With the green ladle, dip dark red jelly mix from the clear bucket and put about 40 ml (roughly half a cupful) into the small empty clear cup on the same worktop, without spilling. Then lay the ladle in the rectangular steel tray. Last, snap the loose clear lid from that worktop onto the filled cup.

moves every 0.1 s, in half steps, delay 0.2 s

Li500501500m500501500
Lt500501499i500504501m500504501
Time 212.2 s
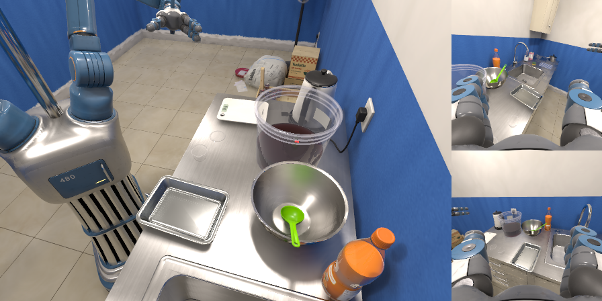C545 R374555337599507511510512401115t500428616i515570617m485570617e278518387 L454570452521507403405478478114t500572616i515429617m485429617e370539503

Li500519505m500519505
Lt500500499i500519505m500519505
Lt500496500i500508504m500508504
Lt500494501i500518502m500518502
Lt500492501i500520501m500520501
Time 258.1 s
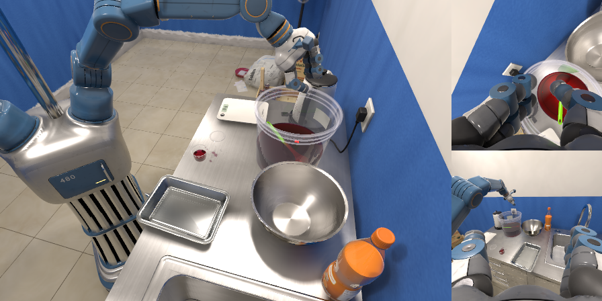C545 R374555337599507511510512401115t500428616i515570617m485570617e278518387 L548579397569572490435555448018t500545616i515504613m484504613e433545404

L482528542526488526500
L480528541524488524500
L480526541524490524500
L480526541526490526500
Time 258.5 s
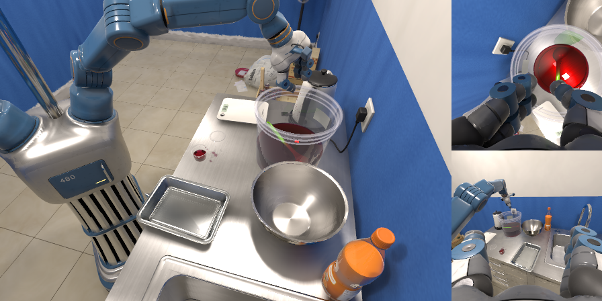C545 R374555337599507511510512401115t500428616i515570617m485570617e278518387 L544585406554583511429552453018t500545616i515504613m484504613e438551403

L483528540526490526500
L483528540524490524500
L483530540522490523500
L488544534519492521500
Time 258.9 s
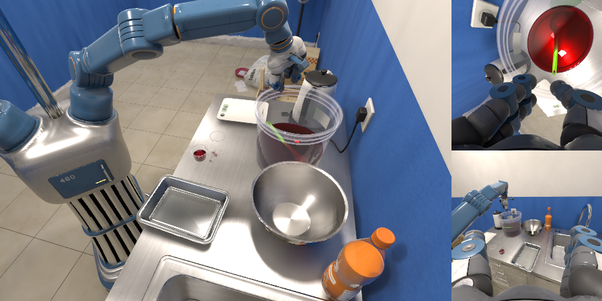C545 R374555337599507511510512401115t500428616i515570617m485570617e278518387 L540590415536588530423547457018t500545616i515504613m484504613e445559406

L497560526514494514500
L505570517
L507572508503500503500e502532478
L504570501500500503500e501536480
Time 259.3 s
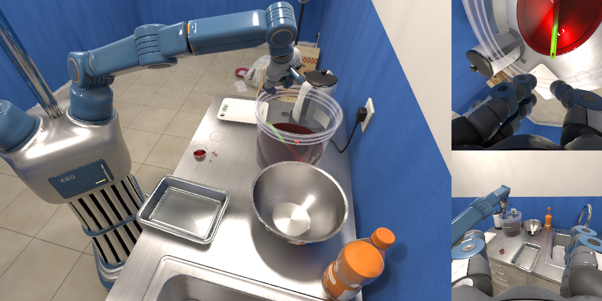C545 R374555337599507511510512401115t500428616i515570617m485570617e278518387 L538601421523587543420542458018t500545616i515504613m484504613e450567406

L504570501
L504572501
L504574498
L504572498499500502500
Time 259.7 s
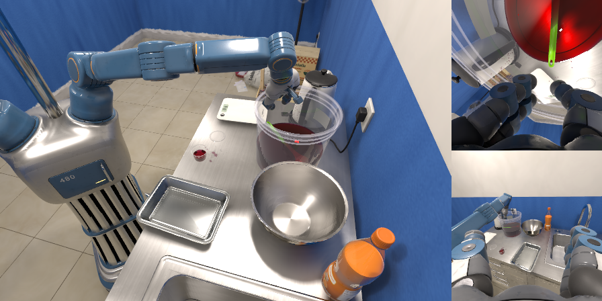C545 R374555337599507511510512401115t500428616i515570617m485570617e278518387 L539615422522587543419541458018t500545616i515504613m484504613e450573403

L503570500500498503500
L503560500
L503550500
L500534500
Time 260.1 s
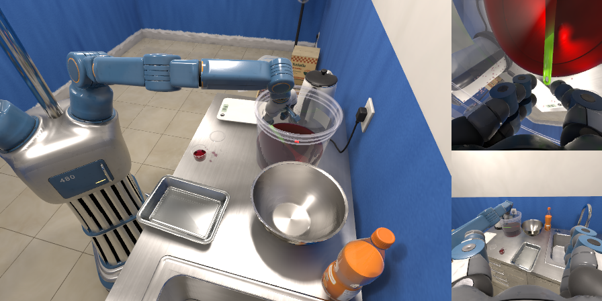C545 R374555337599507511510513401115t500428616i515570617m485570617e278518387 L540633421520588544419540457018t500545616i515504613m484504613e452582402

L500520500
L500510500
hold
hold
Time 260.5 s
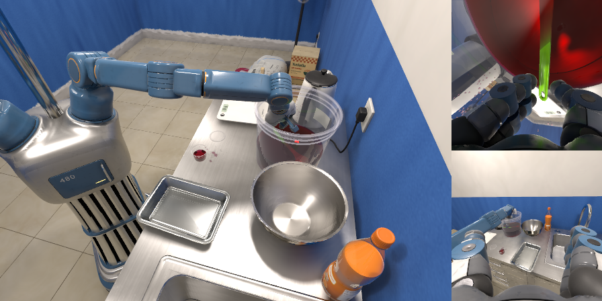C545 R374555337599507511510512401115t500428616i515570617m485570617e278518387 L540640421520588544419540457018t500545616i515504613m484504613e453585402

hold
hold
hold
hold
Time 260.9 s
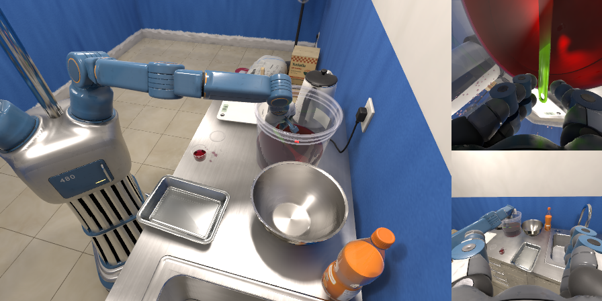C545 R374555337599507511510512401115t500428616i515570617m485570617e278518387 L540640421520588544419540457018t500545616i515504613m484504613e453585402

hold
L499504504
L499512507
L502518507
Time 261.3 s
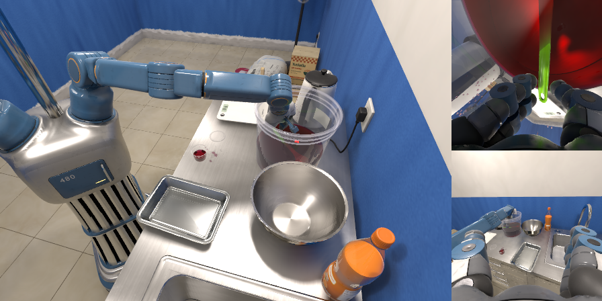C545 R374555337599507511510512401115t500428616i515570617m485570617e278518387 L540640421520588544419540457018t500545616i515504613m484504613e453585402

L502518507
L502514507
L499510507
L499506504
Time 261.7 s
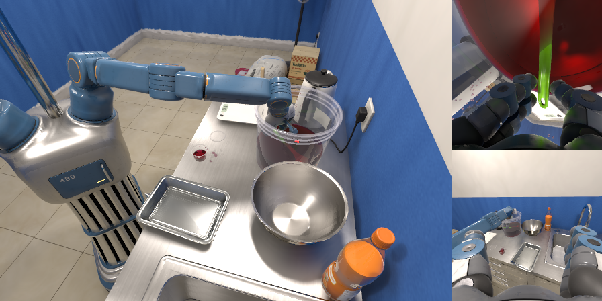C545 R374555337599507511510512401115t500428616i515570617m485570617e278518387 L541644423520588544419540457018t500545616i515504613m484504613e453587402

hold
hold
hold
Lt500484500
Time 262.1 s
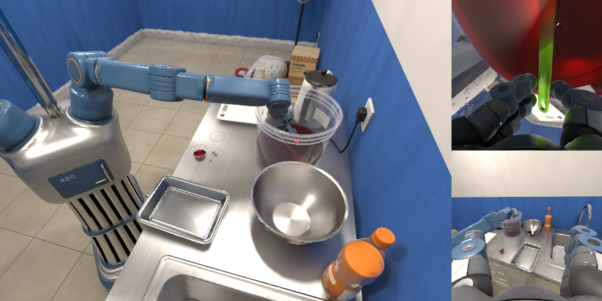C545 R374555337599507511510512401115t500428616i515570617m485570617e278518387 L541645423520588544419540457018t500545616i515504613m484504613e453587402

Lt500491504
Lt500486502
Lt500483497
Lt500478493m501501499
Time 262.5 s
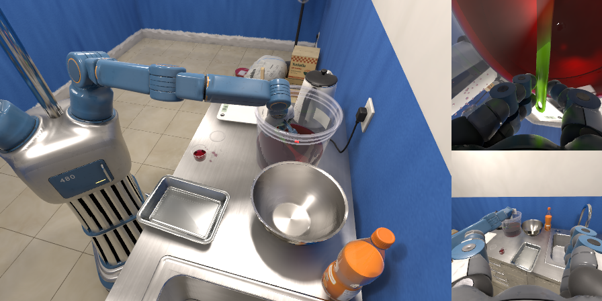C545 R374555337599507511510512401115t500428616i515570617m485570617e278518387 L541645423520588544419540457010t500536618i515504613m484503613e453587402

Lt500477488
Lt500478487m502504497
Lt500479486i499501499m502507495
Lt500479485i499503497m502510492
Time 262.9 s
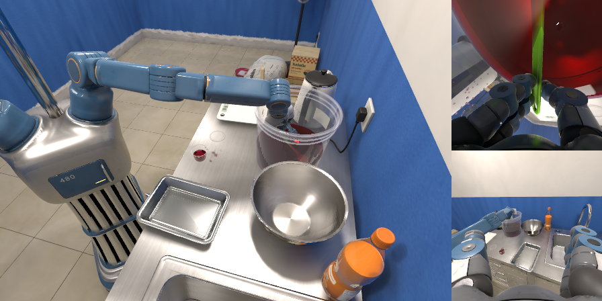C545 R374555337599507511510512401115t500428616i515570617m485570617e278518387 L541644423520588544419540457000t500524616i515503613m484501615e453587402

Li499505496m503513490
hold
hold
L500492503502500501500
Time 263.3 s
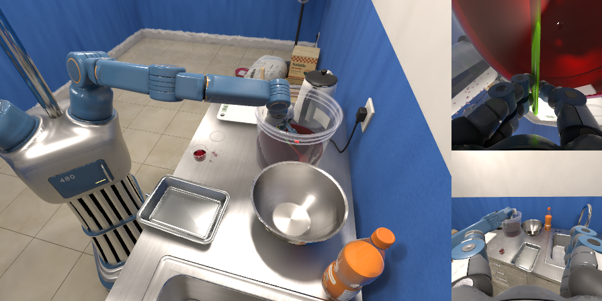C545 R374555337599507511510512401115t500428616i515570617m485570617e278518387 L540644423520587544419540458000t500522615i515502614m484500615e453587402

L501482506507500501500
L499476507510500500500
L499472507512502502500i500505497m500504497
L498466506512502502500i501509494m501506495
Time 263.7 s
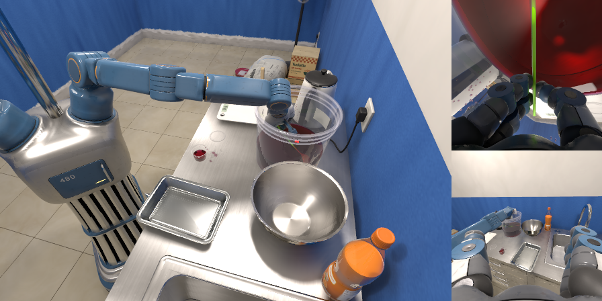C545 R374555337599507511510513401115t500428616i515570617m485570617e278518387 L541642424520586548418541460000t500520614i515500615m484501615e453587402

L499462504512502502500i501512492m502508494
L499458502511502499500i501514489m502512490
L498456499511504499500i501515489m502515487
L498454496511504499500i501514489
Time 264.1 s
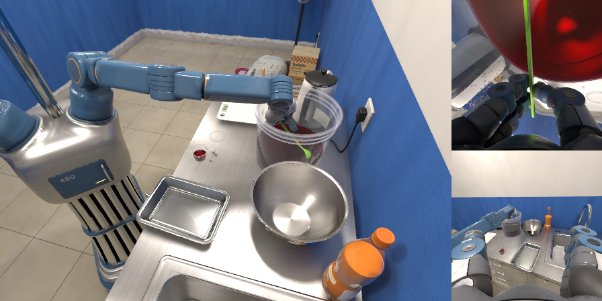C545 R374555337599507511510513401115t500428616i515570617m485570617e278518387 L541636425520582554417543464000t500518613i515498617m484499616e453586402

L498454496508504499500
L497454497508504499500
L497452500508502499500e492488494
L496446499507502498500e491484492
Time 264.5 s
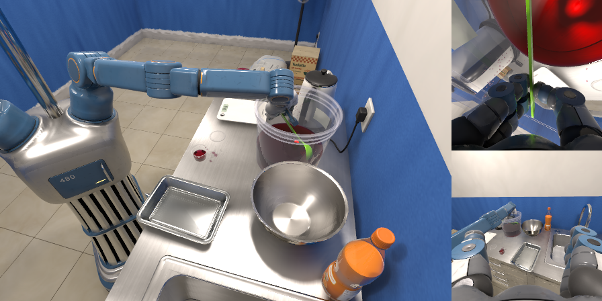C545 R374555337599507511510513401115t500428616i515570617m485570617e278518387 L540625424522577560417547471000t500518613i515498616m484499615e451582400

L494442501507504498500e488478490
L493438502507504498500
L492432501507504498500
L492426501505504497500
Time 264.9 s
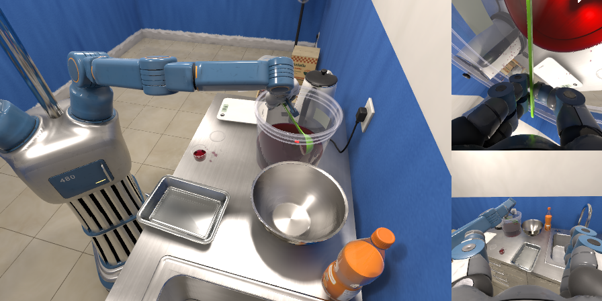C545 R374555337599507511510513401115t500428616i515570617m485570617e278518387 L539613424525573564417549476000t500518613i515498616m484499615e449577398

L492422501505504497500
L490420502507504495500
L492420504507504495500
L492428504505504497500
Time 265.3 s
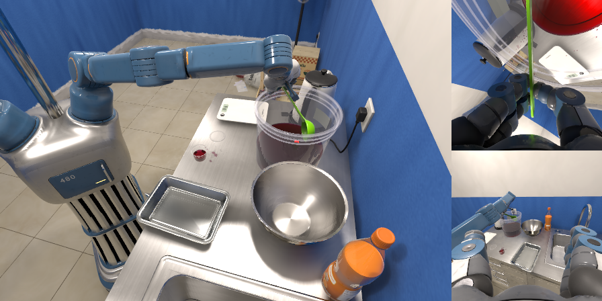C545 R374555337599507511510512401115t500428616i515570617m485570617e278518387 L537597424528570566417552481000t500518613i515498616m484499615e445569398

L492438504
L493456502503502500500
L496472502
L500486500
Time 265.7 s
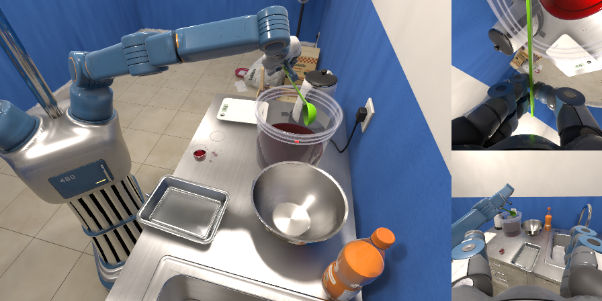C545 R374555337599507511510512401115t500428616i515570617m485570617e278518387 L536584425531567567418555484000t500518613i515498616m484499615e444565399

L500494500501500498500
hold
hold
hold
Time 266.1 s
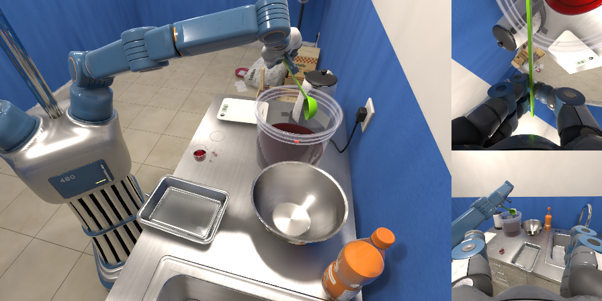C545 R374555337599507511510513401115t500428616i515570617m485570617e278518387 L535580425532566568418555485000t500518613i515498616m484499615e444563400

hold
hold
hold
hold
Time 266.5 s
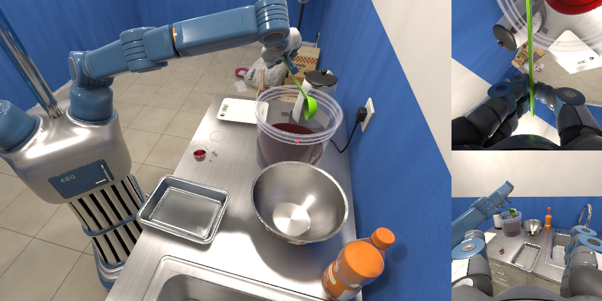C545 R374555337599507511510512401115t500428616i515570617m485570617e278518387 L535580425532566568418555486000t500518613i515498616m484499615e444563400

hold
hold
hold
hold
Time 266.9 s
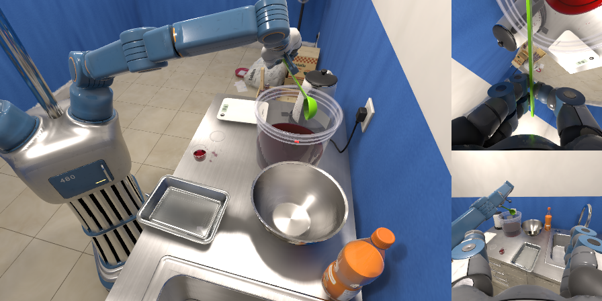C545 R374555337599507511510512401115t500428616i515570617m485570617e278518387 L535580425532566568418555485000t500518613i515498616m484499615e444563400

hold
hold
hold
hold
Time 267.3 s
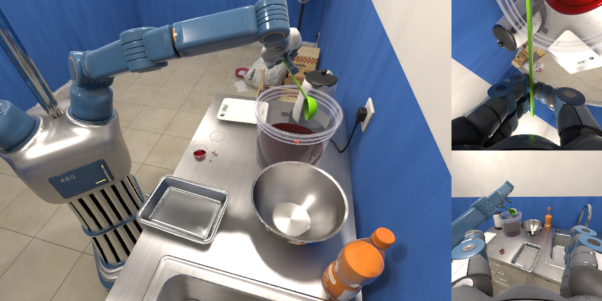C545 R374555337599507511510512401115t500428616i515570617m485570617e278518387 L535580425532566568418555485000t500518613i515498616m484499615e444563400

hold
hold
hold
hold
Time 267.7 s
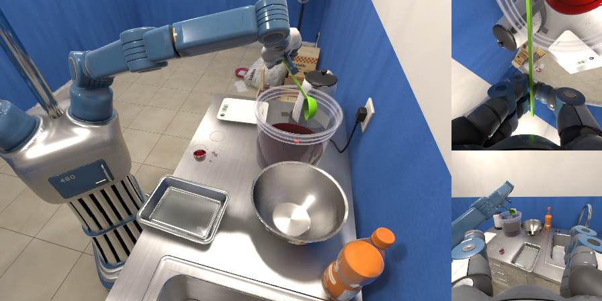C545 R374555337599507511510512401115t500428616i515570617m485570617e278518387 L535580425532566568418555485000t500518613i515498616m484499615e444563400

hold
hold
L494502501494496501500
L486504499488490498500
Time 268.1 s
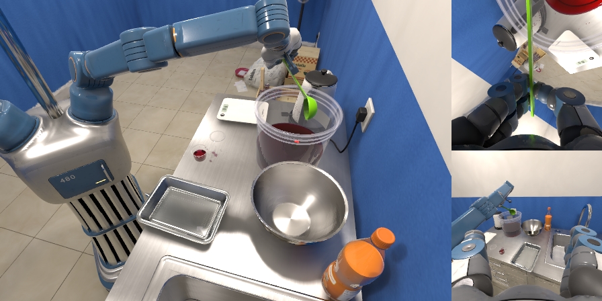C545 R374555337599507511510512401115t500428616i515570617m485570617e278518387 L535580425532566568418555485000t500518613i515498616m484499615e444563400

L477508497483482499500
L471510495478476498500
L467512497476474498500
L465514495474472497500e493488497
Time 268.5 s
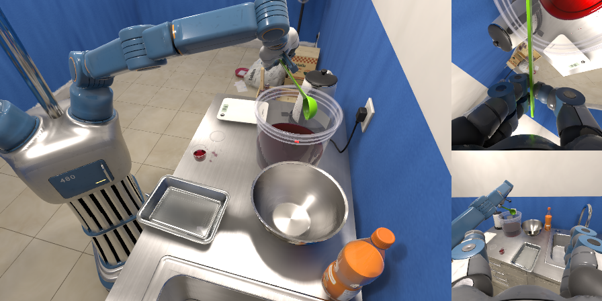C545 R374555337599507511510512401115t500428616i515570617m485570617e278518387 L533581424528571565420554475000t500518613i515498616m484499615e444562400

L467512494474472497500
L468510495474472500500
L472508493474472500500
L478508492474472500500
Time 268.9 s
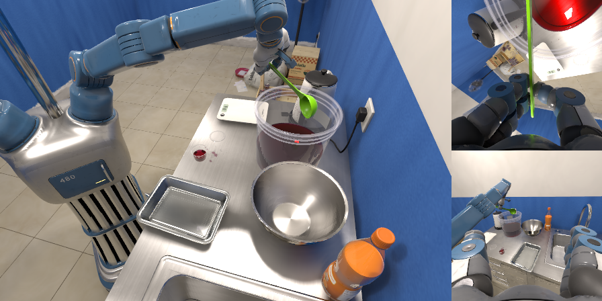C545 R374555337599507511510512401115t500428616i515570617m485570617e278518387 L526584423517582555429549450000t500518613i515498616m484499615e442559400

L479508491474470500500
L481506492476470501500
L482506491476472501500
L482506491475472503500
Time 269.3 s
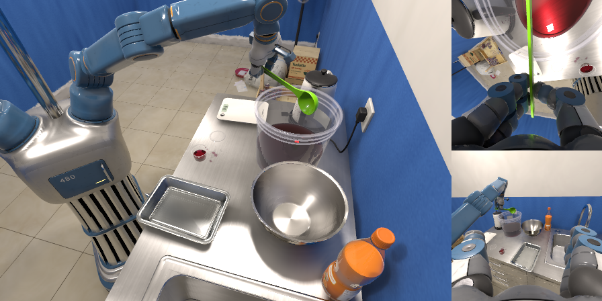C545 R374555337599507511510512401115t500428616i515570617m485570617e278518387 L520586421507591541442537427000t500518613i515498616m484499615e442556403

L485504490475472503500
L488502490475470503500
L492502488476470504500
L494500488476472504500
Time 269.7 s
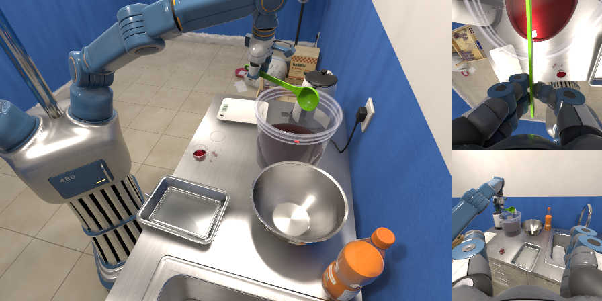C545 R374555337599507511510512401115t500428616i515570617m485570617e278518387 L516587418497598522462519410000t500518613i515498616m484499615e443554408

L496500486476472504500
L494500488476470504500
L494500488476470504500
L497500488476472504500
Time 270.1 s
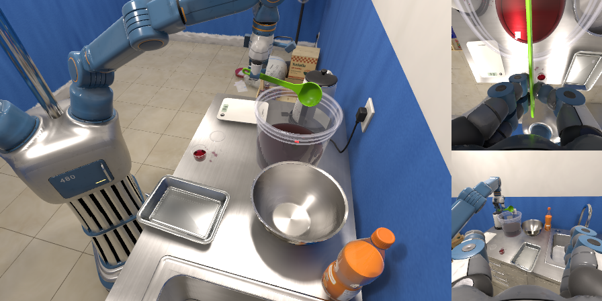C545 R374555337599507511510512401115t500428616i515570617m485570617e278518387 L515587415491600503483502402000t500518613i515498616m484499615e445553413

L503498487475472506500
L507496485477470507500e512506517
L507496485477470507500
L508496483477472507500
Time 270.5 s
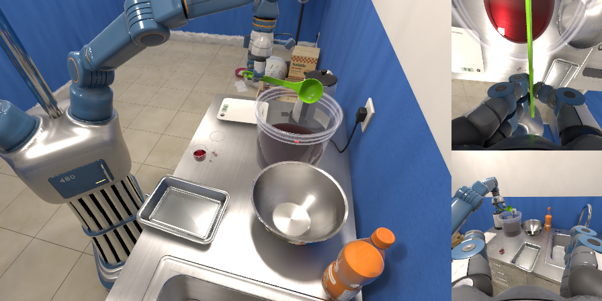C545 R374555337599507511510512401115t500428616i515570617m485570617e278518387 L515587413489598483505483402000t500518613i515498616m484499615e446552417

L508494483477472507500
L510494485477472507500
L514492486475472508500
L515492484477470510500
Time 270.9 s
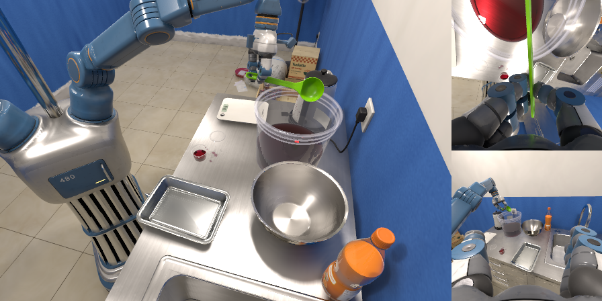C545 R374555337599507511510513401115t500428616i515570617m485570617e278518387 L517587409489594467525470408000t500518613i515498616m484499615e447552419

L518492484477470510500
L519490482477472510500
L521490483477472510500
L522490482477472510500
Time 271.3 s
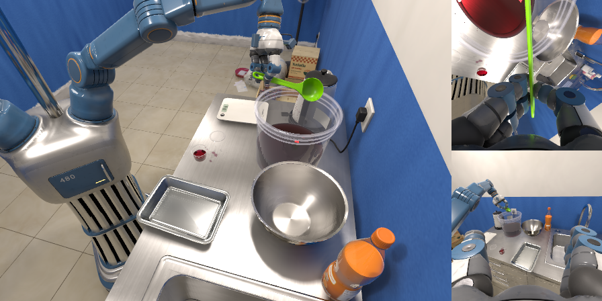C545 R374555337599507511510512401115t500428616i515570617m485570617e278518387 L520585406493585449546457422000t500518613i515498616m484499615e449552423

L525488482477472510500
L527488483477472512500
L532486482477472512500
L535486482477474512500
